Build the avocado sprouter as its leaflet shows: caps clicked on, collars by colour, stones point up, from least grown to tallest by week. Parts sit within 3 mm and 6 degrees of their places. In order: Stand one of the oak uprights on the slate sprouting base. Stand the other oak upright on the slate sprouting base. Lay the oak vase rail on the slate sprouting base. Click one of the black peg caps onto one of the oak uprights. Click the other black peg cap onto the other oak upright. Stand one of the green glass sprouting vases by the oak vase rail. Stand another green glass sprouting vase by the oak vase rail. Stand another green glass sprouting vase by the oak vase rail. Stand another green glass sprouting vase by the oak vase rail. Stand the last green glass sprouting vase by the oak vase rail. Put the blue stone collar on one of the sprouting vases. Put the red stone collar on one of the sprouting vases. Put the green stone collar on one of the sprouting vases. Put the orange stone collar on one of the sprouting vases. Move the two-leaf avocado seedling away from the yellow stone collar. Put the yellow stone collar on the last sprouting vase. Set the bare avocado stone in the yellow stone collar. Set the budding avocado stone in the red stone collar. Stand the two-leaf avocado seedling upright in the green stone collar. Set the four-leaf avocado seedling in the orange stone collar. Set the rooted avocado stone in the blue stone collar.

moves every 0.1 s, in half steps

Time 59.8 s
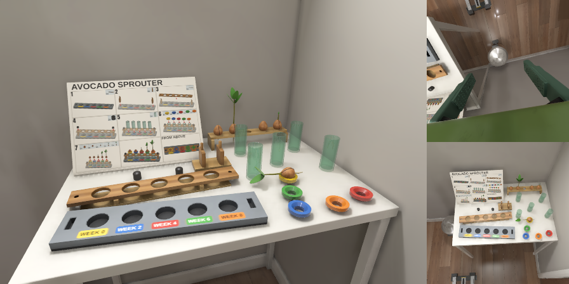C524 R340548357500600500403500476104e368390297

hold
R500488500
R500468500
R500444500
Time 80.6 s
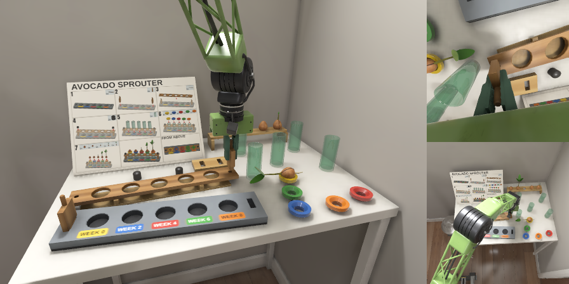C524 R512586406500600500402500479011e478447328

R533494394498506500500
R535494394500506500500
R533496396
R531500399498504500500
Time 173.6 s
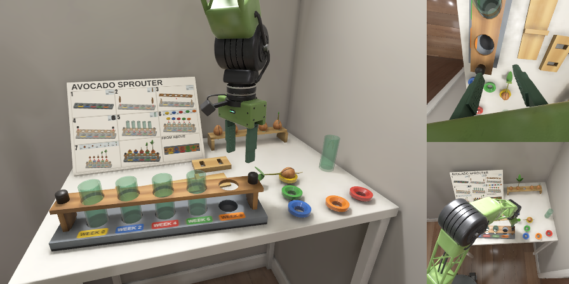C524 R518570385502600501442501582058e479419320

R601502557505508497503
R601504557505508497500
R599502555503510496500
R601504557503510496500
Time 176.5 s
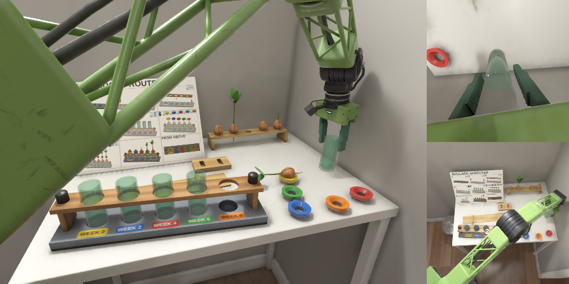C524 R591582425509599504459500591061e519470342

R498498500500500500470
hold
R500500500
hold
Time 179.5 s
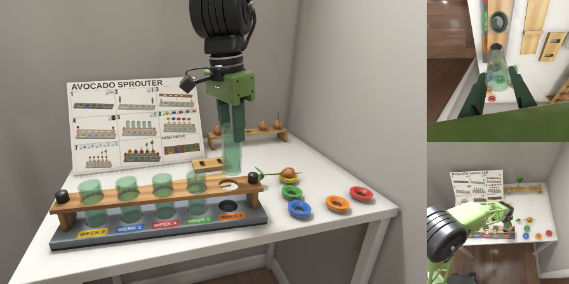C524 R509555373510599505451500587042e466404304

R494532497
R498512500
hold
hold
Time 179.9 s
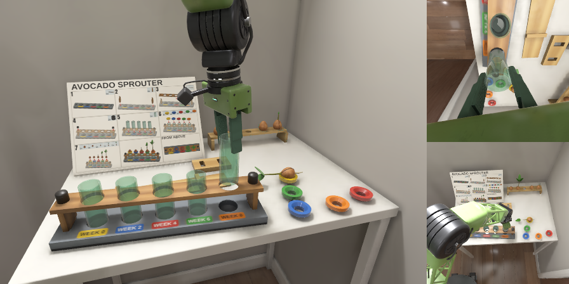C524 R509559372509599505452500588042e468406306

hold
hold
hold
R500506500
R500512500500500502500
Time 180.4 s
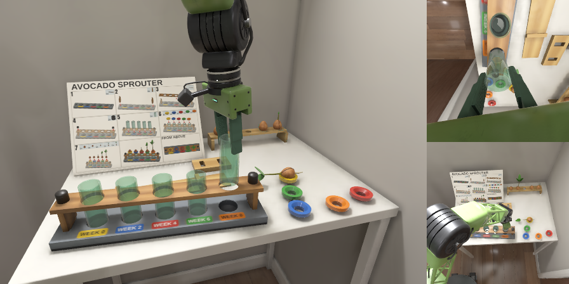C524 R509560372509599505452500587042e468406307

R500516500
R500518500
R498530500
R500544498
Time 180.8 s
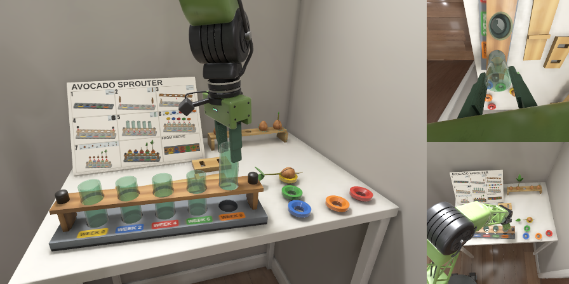C524 R509566372509600505452500587042e470408310

R500552500
R500550500
R500538500
R500526498
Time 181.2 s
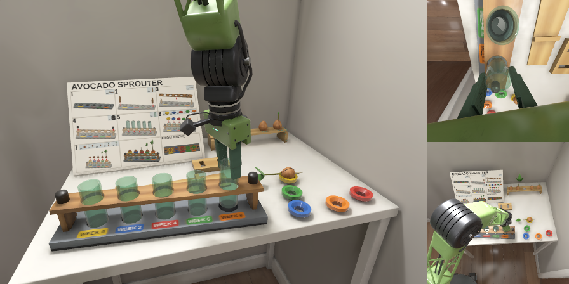C524 R509576372509600505452500588042e473414316

R498520498
R500518500
R500516500
R500516500
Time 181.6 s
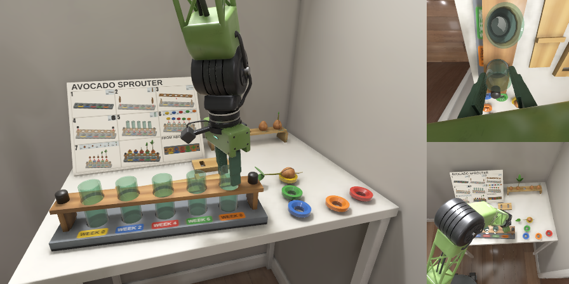C524 R509580372509600505452500588042e475416319

R500512500
R500506500
R500502500
hold
hold
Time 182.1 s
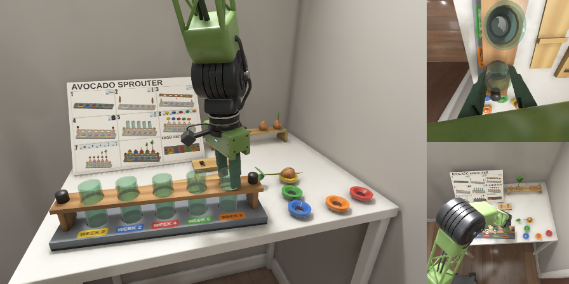C524 R509581372509600505452500588042e475417320

R500504500500500500515
hold
hold
hold
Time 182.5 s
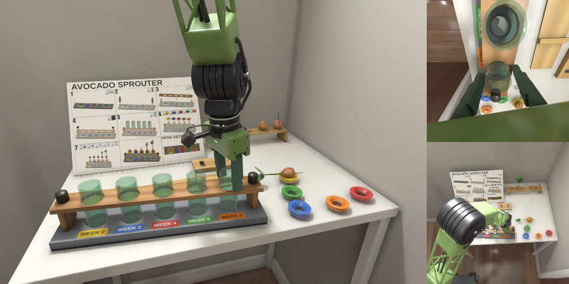C524 R509581372509600505452500588058e476417320

R500498500
hold
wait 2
R498488500
R498474500
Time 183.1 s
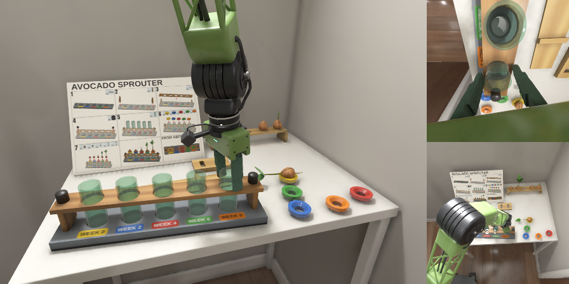C524 R509580372509600505452500588058e475417320

R498462498
R504460499500498500500
R531462498500494502500
R563470499498490502505
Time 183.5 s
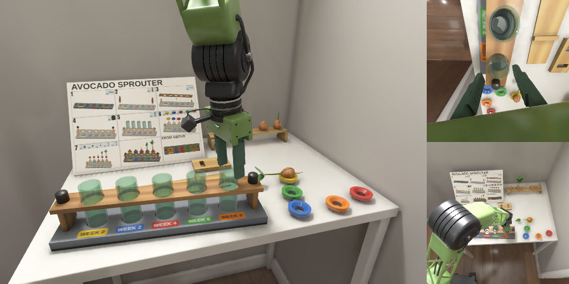C524 R511572372508600505450500586058e474412314

R591490501497482504500
R599506500497474506506
R605514499495472505500
R603514499495472503500
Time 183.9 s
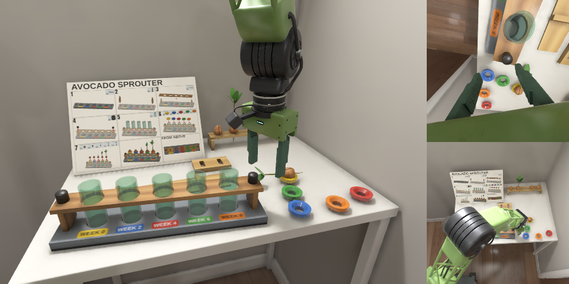C524 R529571372504600504438500578067e487417313

R599522500495472503500
R591536499495474503500
R561562499497476504500
R529580498498480502503
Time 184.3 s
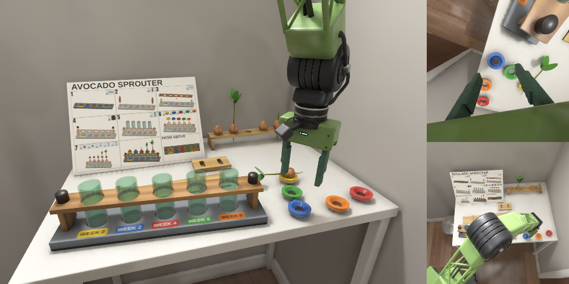C524 R550580371500600501422499562067e501427316

R510572499
R502550502500496500500
R498522500
R500508500
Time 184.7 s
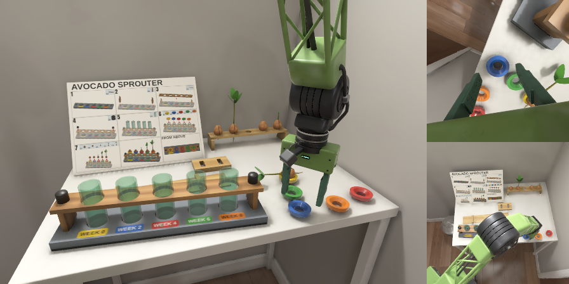C524 R551591371499600500419499558070e507435320

hold
hold
hold
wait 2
R500514500
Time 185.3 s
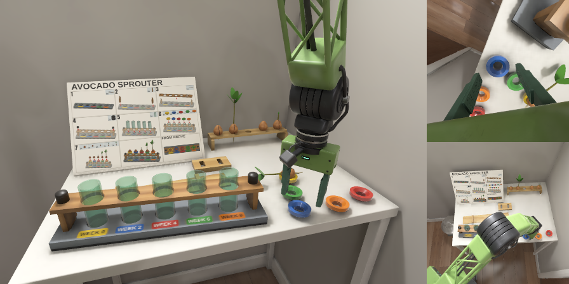C524 R551592371500600500419499558070e507435320

R500528500
R500538500
R500538500500500498500
R500530500
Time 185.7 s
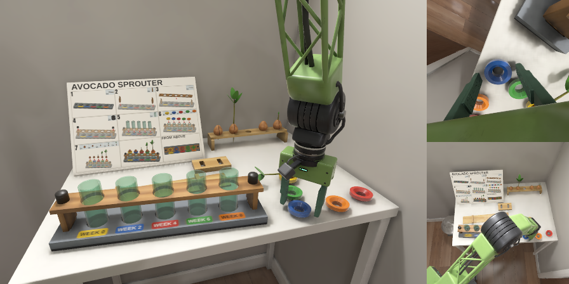C524 R551600371500600500419500558070e509439323

R500522500
R500510500
hold
R498500500500500500471
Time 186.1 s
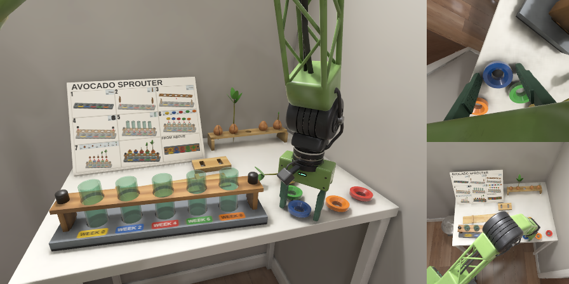C524 R551602371500600500419500558070e510441325

hold
R500500500
hold
hold
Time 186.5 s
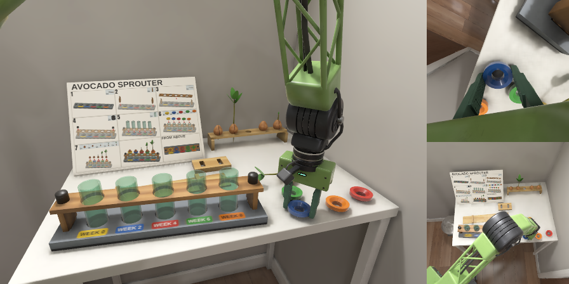C524 R551602371500600500419500558052e510441325

hold
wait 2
R500480500
R500456500
R498428500
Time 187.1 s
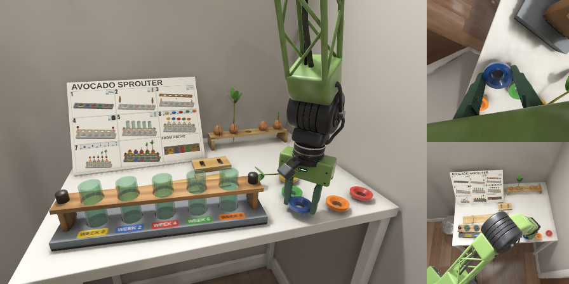C524 R551597371500600500419500558051e508438323

R496410499
R486400498
R470400498500498500500
R446416496
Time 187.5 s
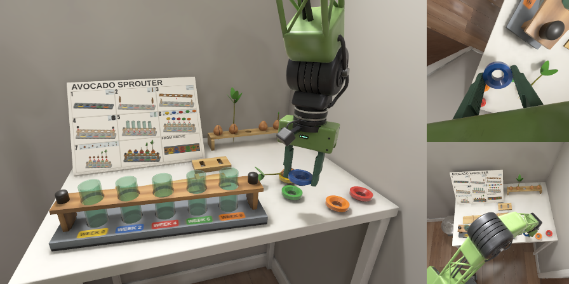C524 R548577371501600501418500558051e499425314

R424434493498496502500
R408458491
R398478492500498500500
R392490491500498500500
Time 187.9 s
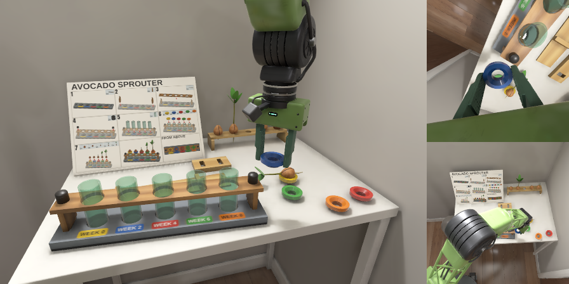C524 R532567370500600500417500556051e485414310

R392496491500496502500
R394498491
R393498489500498500500
R393498489500498500500
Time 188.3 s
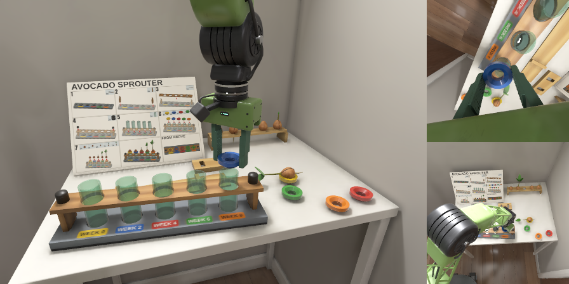C524 R505566367501600500416501554051e471408309

R392498491
R392496491500498502500
R392496491500496502500
R394498491
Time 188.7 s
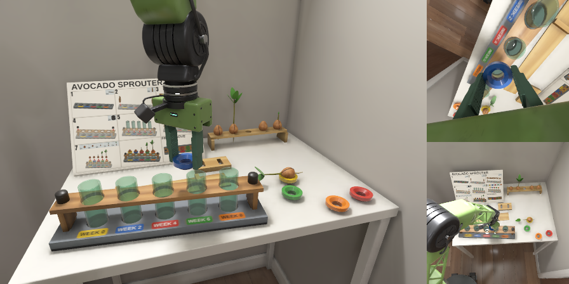C524 R482565365501600500415500553051e457404309

R394500491500498500500
R394504491500498500500
R400508490
R426518493500498502500
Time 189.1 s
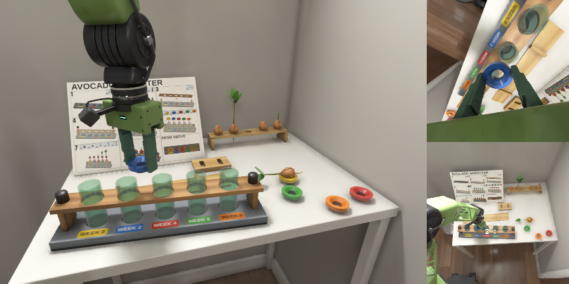C524 R459566363501600500414501552051e444402309

R452524495
R478518499
R492506499
hold
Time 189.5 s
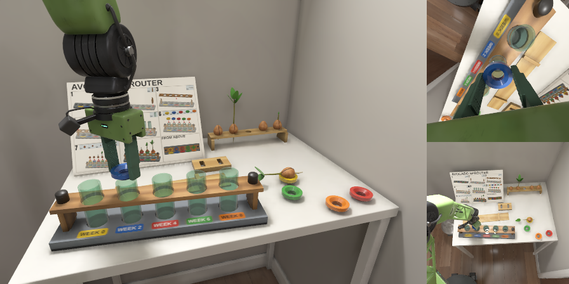C524 R453570363500600500414500551051e441403312

hold
hold
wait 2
R500510500
R498518500502500498500
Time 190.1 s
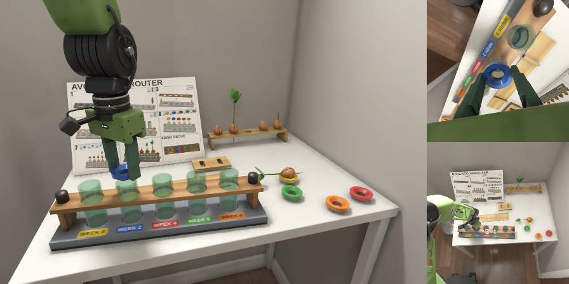C524 R453570363500600500414500551051e441403313

R498518502
R500514500
R502512500
R500512500
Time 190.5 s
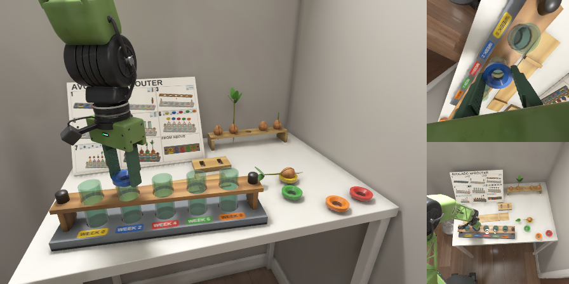C524 R453574363501600501414500551051e442405316

hold
hold
hold
hold
R500502500500500500515
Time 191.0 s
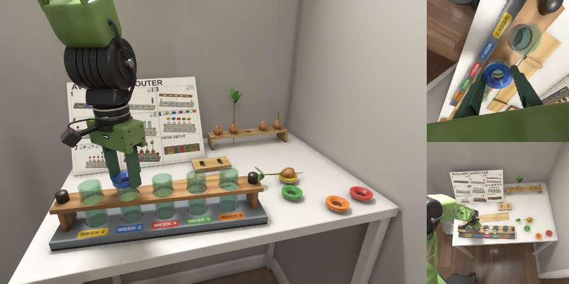C524 R452575363501600501414500551051e442406316

hold
hold
hold
hold
hold
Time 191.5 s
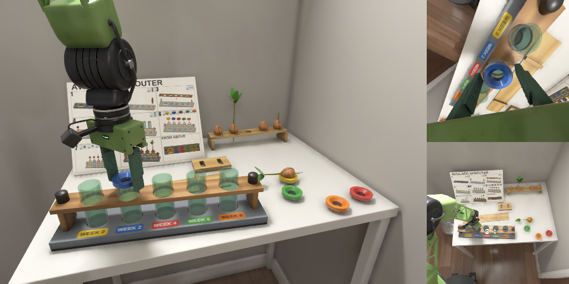C524 R452575363501600501414500551066e442406317

R500484500
R504466501
R516446502
R535438507
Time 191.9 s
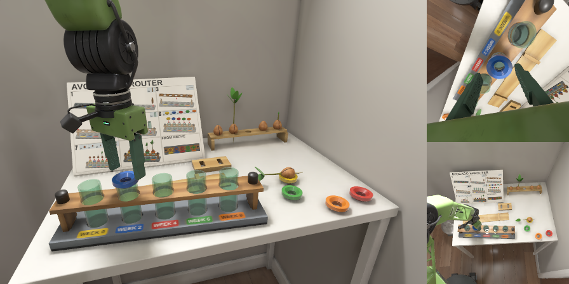C524 R455566363501600501414500551066e441402311

R565450511500502500500
R591472515
R607496517
R607510517498502500500
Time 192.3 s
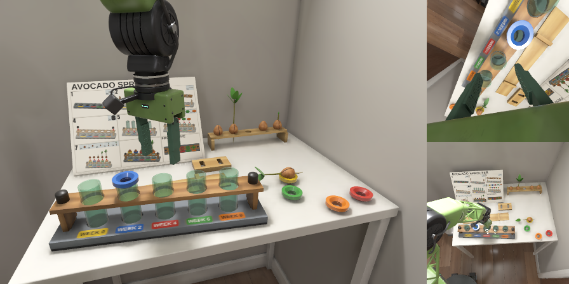C524 R475561366501600501415500552066e450401306

R607516517
R608518520500502500500
R607518517
R607520517500502500500
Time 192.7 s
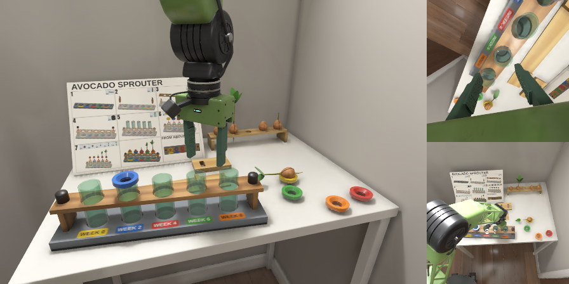C524 R498565370500600500415500553066e465407310

R607520517500504498500
R609518518500504498503
R607518517
R606518519
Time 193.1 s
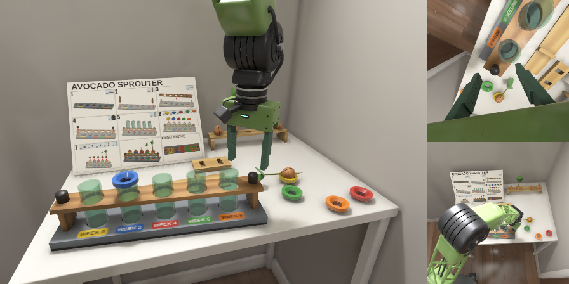C524 R519569373500600500416500555069e480414314

R604518519500502498500
R607518517
R607518517500502500500
R607518517500502500500
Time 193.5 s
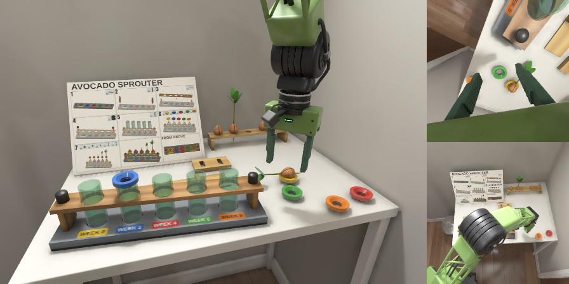C524 R545573378500600500417500556069e494423316

R606518519
R607518517500502498500
R607518517
R607520517500502500500
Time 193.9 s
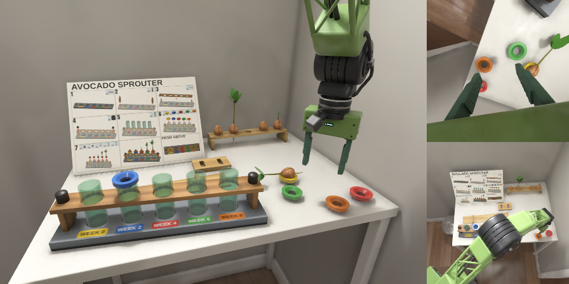C524 R568577381500600500418500557069e508434319

R606522519500504500500
R604526519
R599536516
R587546514
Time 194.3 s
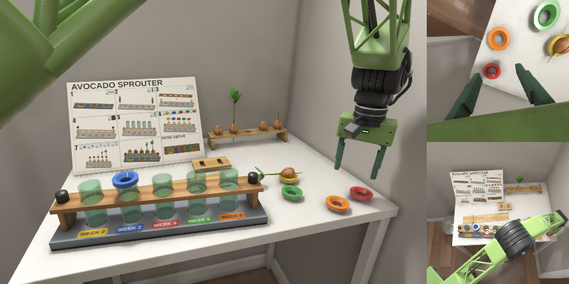C524 R590584385499600499419500558069e522449321

R559552510
R530548504
R510528501
R504512503
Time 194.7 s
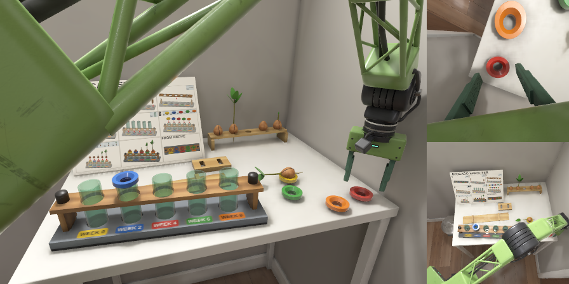C524 R597592386499600499419500558069e529459324

hold
hold
hold
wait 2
R500514500
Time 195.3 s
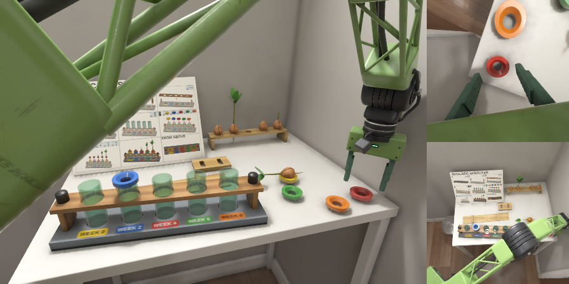C524 R597592386500600500419500558069e529459324

R500528498
R500538500
R500538500
R500532500
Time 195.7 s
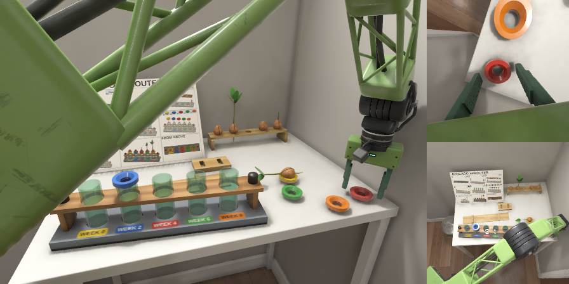C524 R597599386500600500419500558069e531463325

R500522500
R500508500
hold
R500502498500502500472
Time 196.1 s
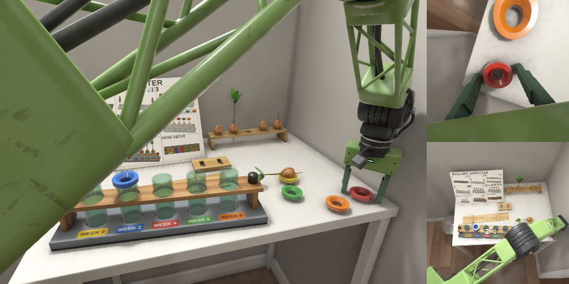C524 R597602386500600500419500558069e532464326

hold
R500500500
hold
hold
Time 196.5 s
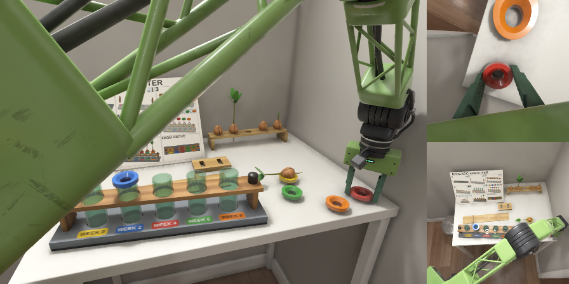C524 R597602386500600500419500559053e532464326

hold
hold
hold
R500480500
R498456500
